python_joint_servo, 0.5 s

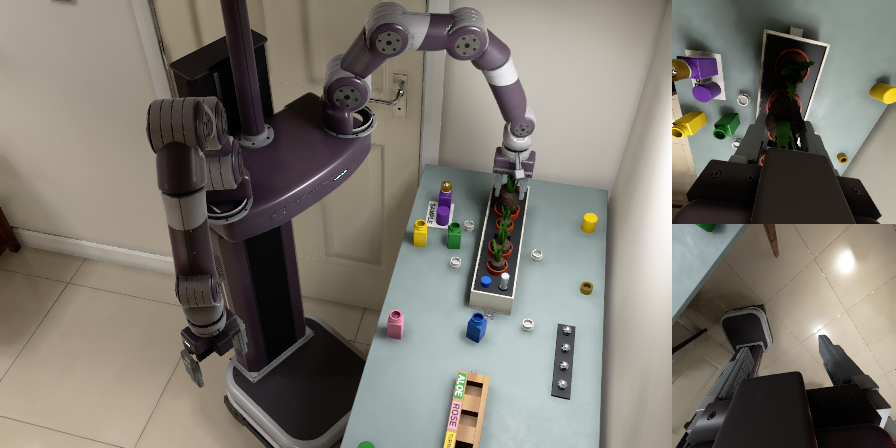R joints 42 23 19 118 0 20 -42, 300 -404 1053, 0 0 -100, 0 -100 0, 94. L joints 44 35 47 72 1 24 76, 350 468 941, 1 0 -100, 86 50 1, 49. Torso joints 855. Base. Camera 1060 -754 2210, -53 47 -71, 70 72 -5
right.servo_j([0.735, 0.406, 0.328, 2.053, -0.001, 0.355, -0.734])
right.gripper.move(0.094)
left.servo_j([0.770, 0.611, 0.829, 1.264, 0.011, 0.427, 1.318])
left.gripper.move(0.049)
torso.move(0.855)
base.move(0.000, 0.000, 0.000)

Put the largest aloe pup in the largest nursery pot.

left.servo_j([0.768, 0.636, 0.830, 1.249, 0.011, 0.415, 1.320])
left.gripper.move(0.047)
